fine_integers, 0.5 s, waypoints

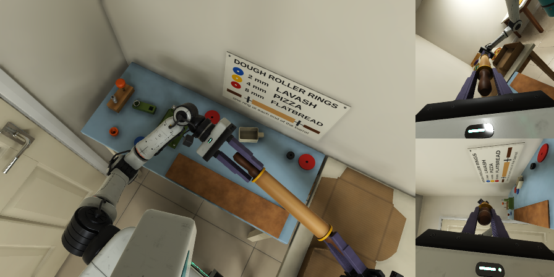R 438 -261 226, 25 95 15, -12 19 -97, 33. L 442 24 274, -2 -99 -16, -69 13 -71, 46. Base. Camera 189 -10 1130, 28 22 -94, 62 -78 0
43762,-26101,22624,-13836,3022,-740,3288,44228,2366,27382,7570,-19313,16238,4569,0,0,0

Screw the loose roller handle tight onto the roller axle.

43673,-26102,22848,-13607,3007,-560,0,44185,2366,27370,14589,-10934,9051,4568,-35,1,0
